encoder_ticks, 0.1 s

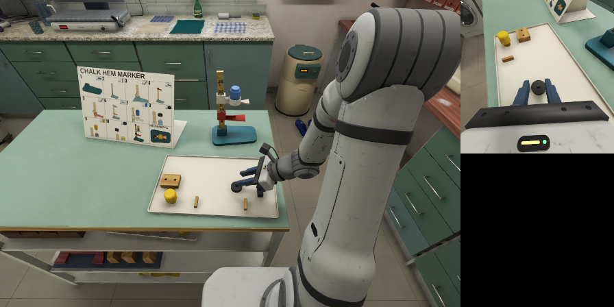R joints 10 23 141 85 51 20, 438 108 73, 24 74 -63, 95 -30 0, 31. Torso joints 516. Base. Camera 3 150 667, 68 0 -73, 0 -100 0
2162,2311,3652,3013,2625,2279,31,516,0,0,2048

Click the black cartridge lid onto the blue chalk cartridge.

2153,2333,3650,3036,2621,2255,27,516,0,0,2048
